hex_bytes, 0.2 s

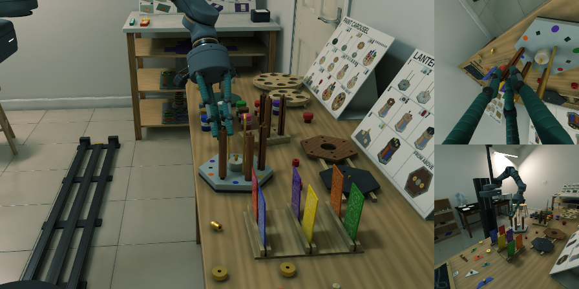R 11 400 900, 17 75 -64, -19 67 72, 23. Base. Camera 1360, 0 43 90, 100 0 0

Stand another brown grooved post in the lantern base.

80182782B800800800DBF800800800
